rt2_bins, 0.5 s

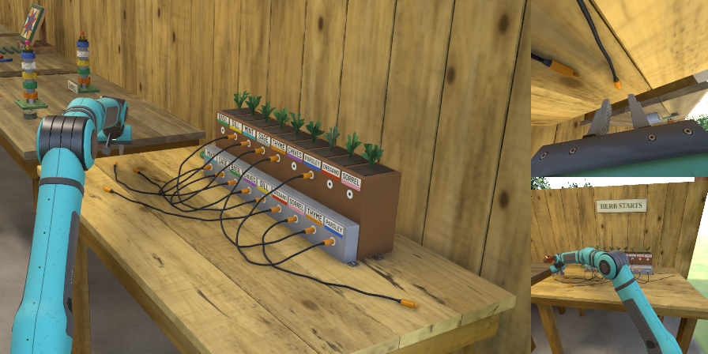R 471 973 883, 18 63 -75, -96 27 0, 30. Base. Camera -48 -1141 1547, 43 84 -32, 90 -44 5

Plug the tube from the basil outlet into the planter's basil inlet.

0 130 140 105 128 128 124 185 128 128 128
